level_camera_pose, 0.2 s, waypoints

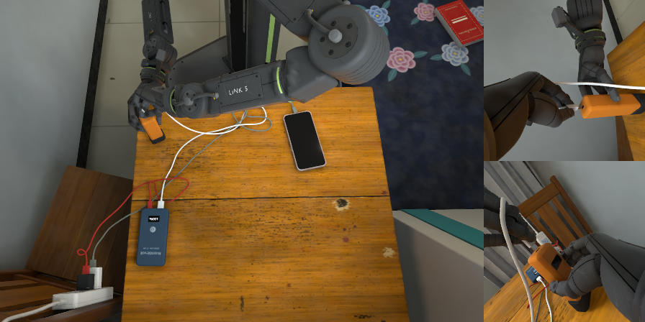R -232 821 391, 41 20 -89, -91 -3 -42, 29, tips 13 18 104, 20 60 105, 5 60 105, -9 36 47, -18 35 43. L -227 745 381, -59 76 -27, 55 14 -82, 0, tips 15 -37 103, 20 -49 106, 5 -37 101, -8 -36 47, -18 -35 43. Base. Camera 1551, 0 94 34, 100 0 0
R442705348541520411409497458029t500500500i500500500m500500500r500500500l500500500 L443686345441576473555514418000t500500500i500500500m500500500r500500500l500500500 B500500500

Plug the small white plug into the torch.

R442705348541520411409497458014t501514497i499492499m500492497 L443686345440576473554514417000t502478489i497517493m499504498l501500501
